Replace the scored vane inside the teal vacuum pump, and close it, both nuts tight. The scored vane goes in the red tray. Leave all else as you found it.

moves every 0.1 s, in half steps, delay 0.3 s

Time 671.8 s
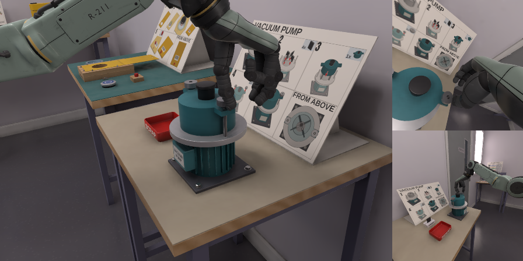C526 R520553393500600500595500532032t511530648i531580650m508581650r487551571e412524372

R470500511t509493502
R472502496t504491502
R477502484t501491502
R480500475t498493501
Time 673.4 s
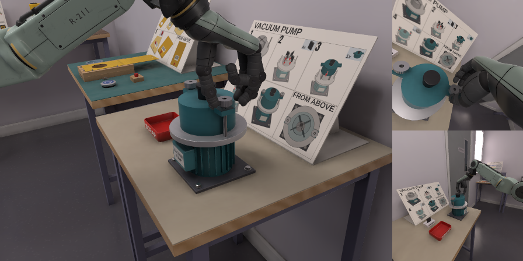C526 R514553391499600500595500532038t520524650i531581650m508581650r487549579e408527370

R518498526t506514498
R506498534t508511499
R493500533t508506500
R483500528t509501501
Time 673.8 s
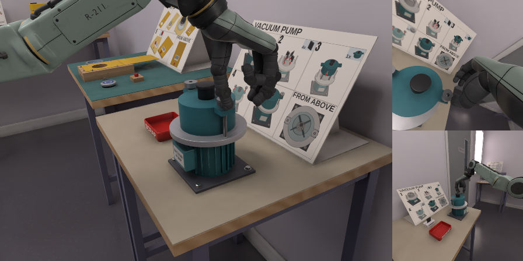C526 R520553392500600500595500532032t515531648i531581650m508581650r487548580e413524371

R475502515t506497501
R471500508t503494501
R474500495t501492501
R477500486t498492501
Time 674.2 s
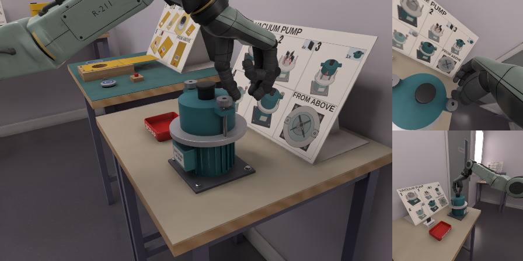C526 R518553398500600500595500532022t522540647i531581650m508581650r487548580e411525373

R478502475t496492501
R478502467t494492501
R486500473t492494501
R494500487
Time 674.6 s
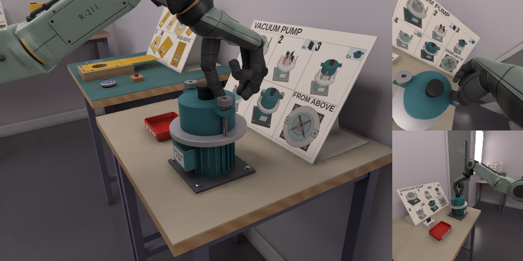C526 R513553397500600501595500532027t526535648i531581650m508582650r487548580e406528372

Rt498502500
hold
hold
hold
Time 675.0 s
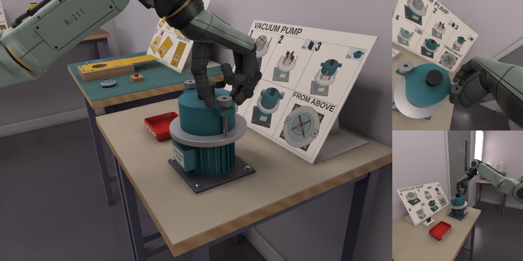C526 R510553392500600501595500532035t519528649i531581650m508581650r487548580e404529371

R519498493
R534498488
R535500492t500502500
R532500497t500507499
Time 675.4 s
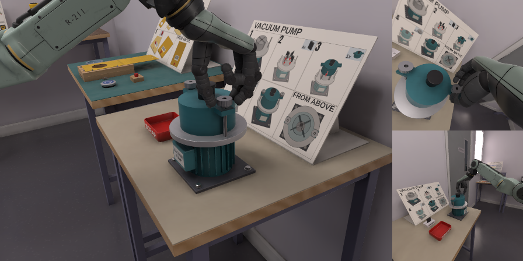C526 R511553392500600500595500532032t519530649i531581650m508581650r487548580e406528371

R529500508t501511499
R526498519t504513498
R515498529t506513498
R504500534t508510499
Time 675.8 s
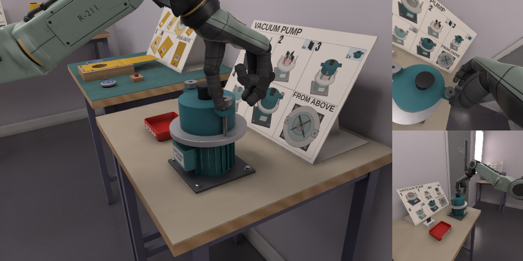C526 R517553390499600500595501532039t516523649i531581650m508581650r487548580e411525370

R491500532t509505500
R480500525t508500501
R473502514t505496501
R472500504t502494501
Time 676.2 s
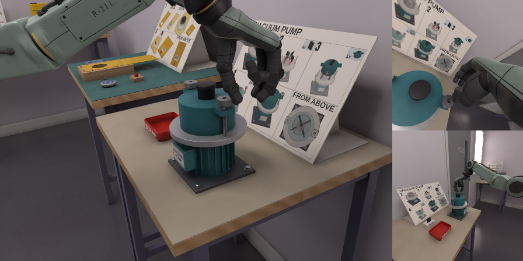C526 R521553395500600500595500532023t518539647i531581650m508582650r487548580e412524373

R475500493t500493501
R479500485t497491502
R487500477t495492502
R495502470t493491501
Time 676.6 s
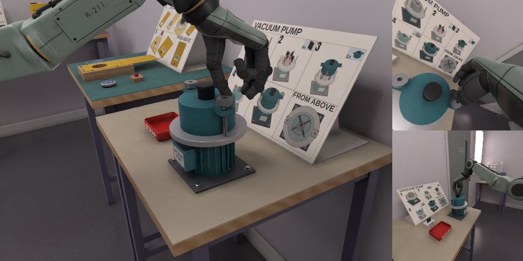C526 R515553398500600500595500532023t526539647i531581650m508581650r487548580e408527373

R508500469t491494501
R516500470t490498500
R511500472t491503499
R497500476500504500500t494506498
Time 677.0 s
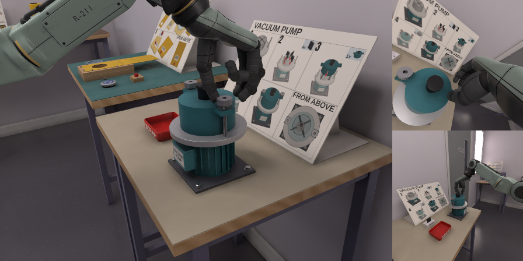C526 R512553394500600501595500532035t526527649i531581650m508581650r487548580e406528371

R487500498498528501500t500505499
R483498520498552501500t503503500
R483498528498564501500
R490500517500570500500
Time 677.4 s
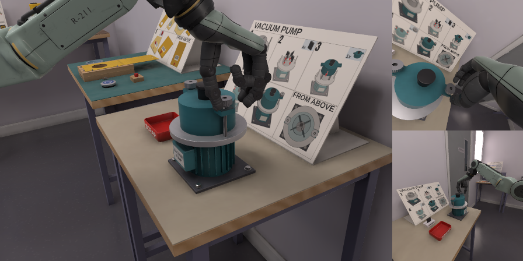C526 R513553388499600501596500527034t516528649i531581650m508581650r487548580e405528370

R499500504499572498500
R502500499498572501500
R502498501498574501500
R501498504498578501500
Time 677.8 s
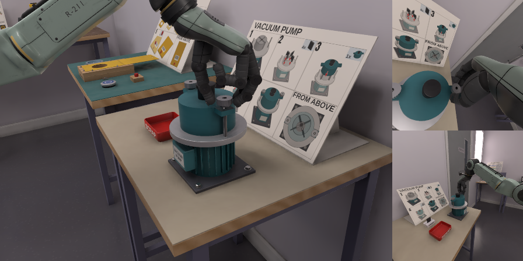C526 R510553392500600501598501478032t519531649i531581650m508581650r487548580e403529377

R501500504498580501500
R501500502498580501500
R500498500499580502500
R502498499499578502500
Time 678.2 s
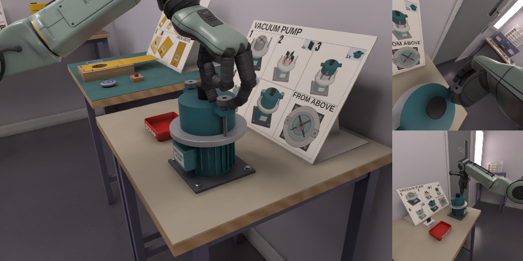C526 R510553392500600501570501428031t519531649i531581650m508581650r487548580e411523385

R500498500498560501500
R500498500498528501500
hold
hold
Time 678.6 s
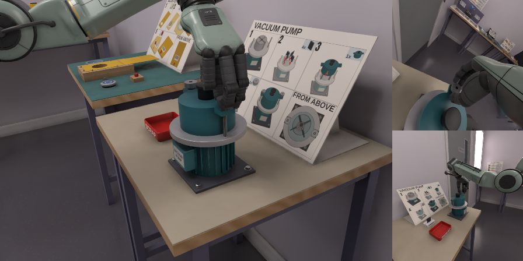C526 R510553392500600501518501402031t519531649i531581650m508581650r487548580e423512392

R498498501
Rt501504500i500498500m500496500
Rt501505500i500496500m500495500
Rt500505500m500495500
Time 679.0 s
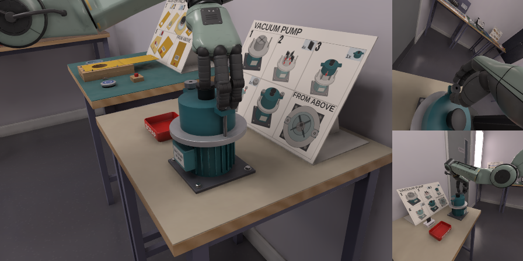C526 R510553392500600500511500401031t519531649i531581650m508582650r487548580e423511392

R500500500t500500499i500496501m500495500
Rt500499500i500496501m500500499
Rt501510498i499497499m500495498r500500499
Rt502520495i499494497m499492496r500500496
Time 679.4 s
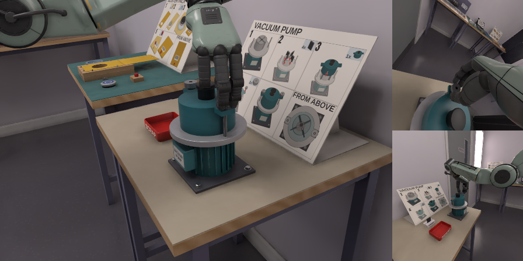C526 R510553392500600500511500401025t519534649i531578650m508578650r487548580e423511392

Rt502524493i499492496m499489496
R500500500500482500500t502518495i499494498m499491497r500500496
R500500500500450500500t501517495i499493498r500500497
R499500498500430500500t501518495i499492498m500490497r500500497
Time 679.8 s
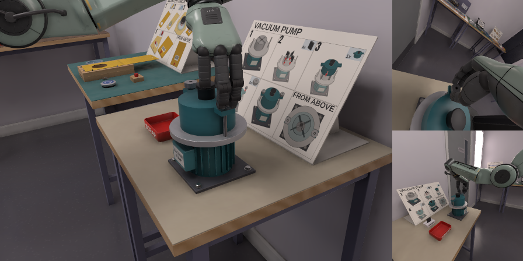C526 R510553392500600500511500401022t520536649i531577650m508577650r487549577e423511392

R499500498500422500500t501521494i499491498m500489496r500501497
R502500499502420499500t501523492i498490497m500488495r500501497
R502500499501420498500t501525492i498489497r500501497
R502500499501420498500r500501497
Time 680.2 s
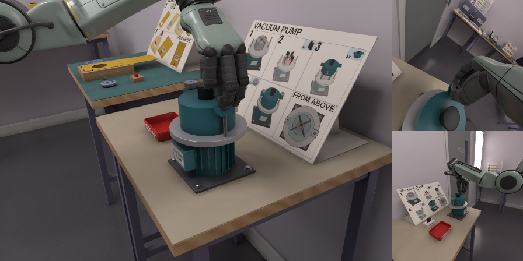C526 R510553392499600500549500413021t521536648i531576649m508576650r487549573e413521387

R502500499502422499500r500501497
R502500499502426499500
R502500499501428498500t500525492r500502498
R502500501501430498500
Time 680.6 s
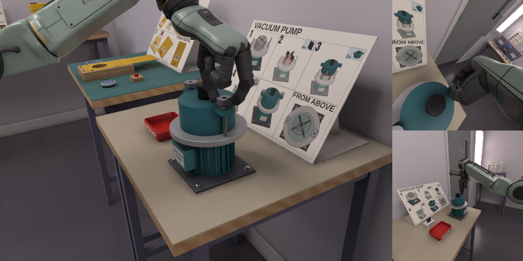C526 R510553392499600500590501457020t521536649i531576650m508576649r487550569e404528379

R502500501502430499500
R502500501502428501500
R502500501502428501500
R502500501502426499500
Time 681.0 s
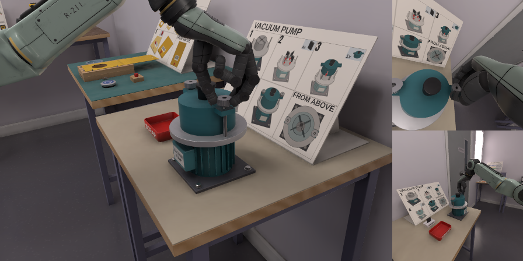C526 R510553392500600499599500511020t520536649i531575650m508576649r487552567e403530372

R502498501502424499500
R502498501502422501500
R503498503502420501500
R503498503502422501500
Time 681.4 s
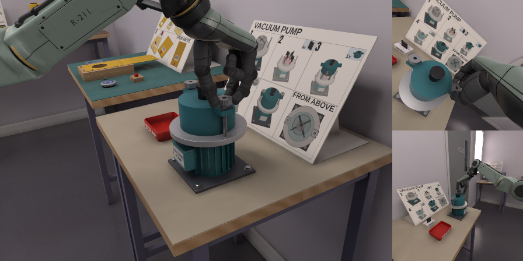C526 R510553392500600499578500563020t520536649i531575650m508575649r487552567e411525367

R501498504501422502500
R501498504501424502500
R501498504501430502500t499525491m500490496
R501498504501434502500
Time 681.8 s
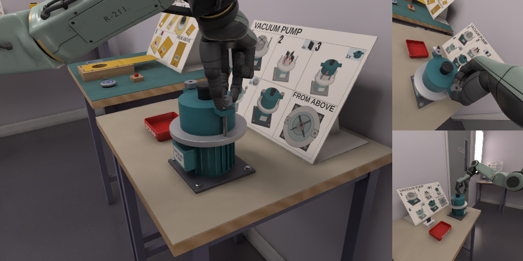C526 R510553392501600500529500596020t520536649i531575650m508575649r487552567e425515364

R501496504501442502500
R499494502501466502500
R499490502
hold
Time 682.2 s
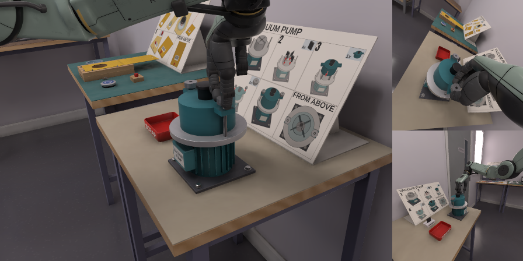C526 R510553392501600500476500597020t520536649i531575650m508575649r487552567e438500365

hold
hold
hold
hold
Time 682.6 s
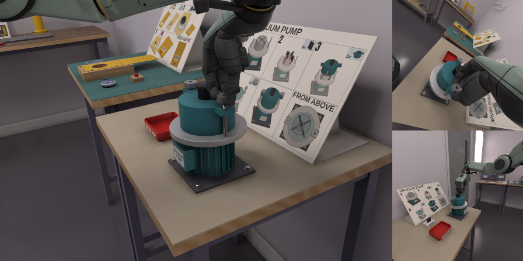C526 R510552392500600500467500595020t519537648i531576650m508577650r487552567e439498365

hold
hold
hold
R500492500500504500500
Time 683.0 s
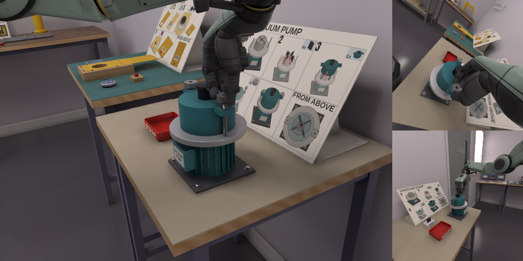C526 R510552392500600500468500595020t518537648i531576650m508577650r487552567e439498365

R502484499500514500500
R513480494500532500500
R524480491500550500500
R534492488500560500500
R538510487500564500500
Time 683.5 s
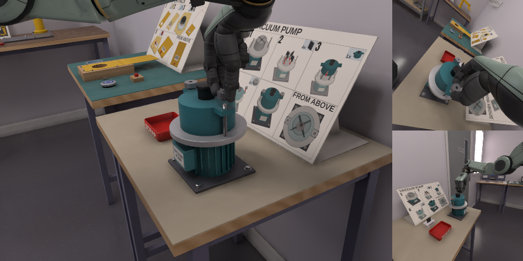C526 R512549392500600500480500598020t518537648i531576650m508577650r487552567e438501365

R540536488500566500500
R538562489499564498500t502523492i498489496m500488495
R530588489499554498500
R522602491499544498500
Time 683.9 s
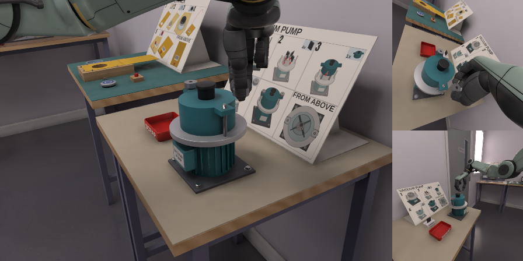C526 R520551389499600500528500596020t518537648i531576650m508577650r487552567e432507363

R517610495499534498500
R512612497499524496500
R506606498499518496500
R502598499499514496500
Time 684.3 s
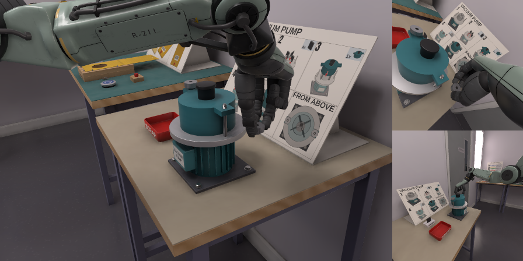C526 R526572387498600501559501581020t519537648i531576649m508577650r487552567e427512363

R500574500499508496500
R500548500499504498500
R500530500
R498520501
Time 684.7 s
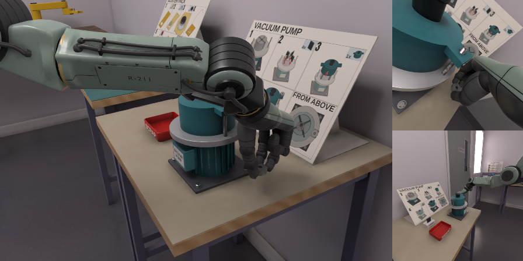C526 R526593387499600501568500574020t519537648i531576649m508577650r487552567e428512364

R500510500
hold
hold
Rt502518494i498492497m500491497
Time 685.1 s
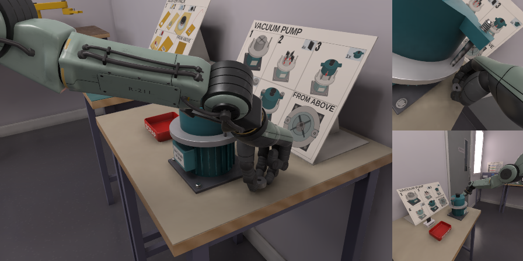C526 R527597387500600500568500573020t519537648i531575649m508576650r487552567e430510364

Rt500506498i499497499m500497499
Rt499500500i500501500m500501500
Rt499500500
Rt499500500i500501500m500501500
Rt500499500i500501500m500501500
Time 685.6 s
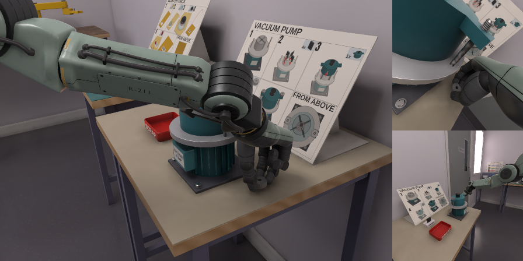C526 R527597387500600500568500573022t519535648i531576649m508577650r487552567e429510364

Rt500497500i500503500m500503500
Rt500493500i500507500m500507500r500498504
Rt501492500i500508500r500498506
Rt501492500i500505500r500499506
Ri500501500m500501500r500499507
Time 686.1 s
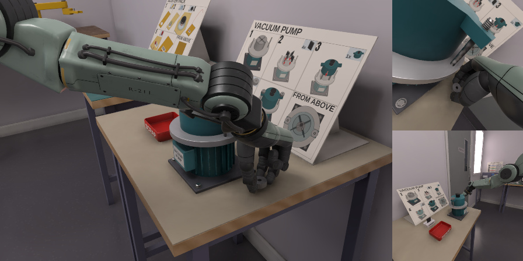C526 R527598387500600500568500573027t519533648i531579649m508580650r487552567e430510364

Rt500499500r500499506
Rt500502500r500498505
Rt500503500r500499503
Rm500499500
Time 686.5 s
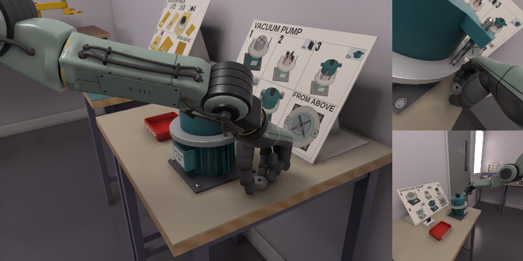C526 R527598387500600500568500573041t520525648i531585649m508585650r487550575e430510364

Rt500509499i499497500m499495499r500500499
Rt501516497i499493499m499492498r500500496
Rt500499500i500500501m500501500r500500501
hold
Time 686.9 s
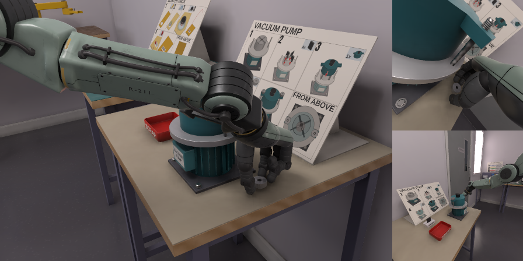C526 R527598387500600500568500573036t520528648i531584649m508584650r487549579e430510364

R501500502t499489502i500504501m501506501r500500503
Rt500496501i500502500m500502501
hold
hold
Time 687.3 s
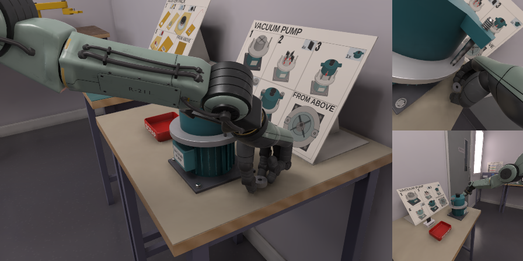C526 R527598387500600500568500573036t520528648i531583650m508584650r487548580e430510364

R500486500
R502470501
R512456511500504500500
R522446525500508500500
R531434543498512501500
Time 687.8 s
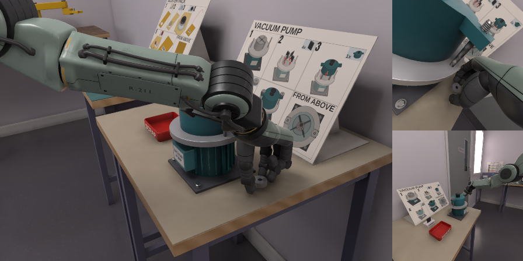C526 R527595387500600500568500573039t520527649i531585650m508585650r487548580e428511364

R534422559498518501500
R526416569500524500500
R515418573500528500500
R499420577500534500500
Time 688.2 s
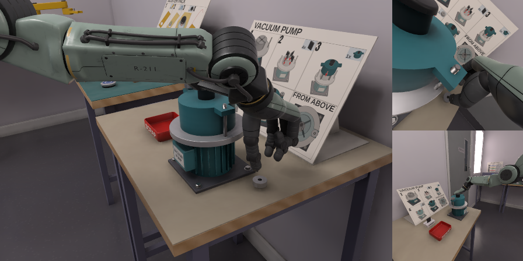C526 R532582394500600500573500568039t520527649i531585650m508585650r487548580e429511369

R485424577500538500500
R470428577500542500500
R455432575500546500500
R437442568500548500500
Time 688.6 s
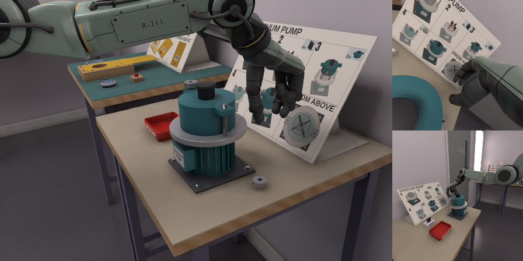C526 R534564411500600500587500549039t520527649i531585650m508585650r487548580e425514379

R421450558498550501500
R408462541499550502500
R398476521499546502500
R400492494499538502500
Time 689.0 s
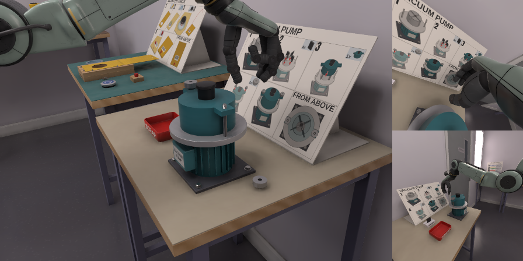C526 R523550426501600501599499515039t520527649i531585650m508585650r487548580e415520390

R411504474499530502500
R437510470499520504500
R464510475499510504500
R483508486
